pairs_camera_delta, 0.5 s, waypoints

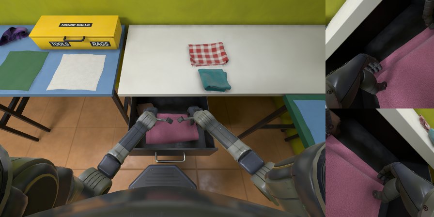R 164 65 876, 0 53 85, -5 -85 53, 38, tips 15 20 124, 21 74 125, 4 73 125, -13 74 122, -28 76 109. L -50 70 874, -1 53 85, -5 85 -53, 38, tips 15 -20 124, 21 -73 125, 4 -73 125, -13 -74 122, -27 -76 109. Base. Head 0 62. Camera 1445, 0 -47 -88

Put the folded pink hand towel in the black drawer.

R: position x=-1 y=+2 z=+4 rotation rx=-0.7 ry=+0.4 rz=-0.2 thumb thumb_x=+0 thumb_y=+0 thumb_z=+0 index index_x=+0 index_y=+0 index_z=+0 middle middle_x=+0 middle_y=+0 middle_z=+0 ring ring_x=+0 ring_y=+0 ring_z=+0 little little_x=+0 little_y=+0 little_z=+0 | L: position x=+0 y=+2 z=+3 rotation rx=-0.7 ry=+0.1 rz=+0.0 grip=+1 thumb thumb_x=+0 thumb_y=+0 thumb_z=+0 index index_x=+0 index_y=+0 index_z=+0 middle middle_x=+0 middle_y=+0 middle_z=+0 ring ring_x=+0 ring_y=+0 ring_z=+0 little little_x=+0 little_y=+0 little_z=+0 | base forward=+0 left=+0 turn_left=+0.0 | head pan=+0.0 tilt=-0.1
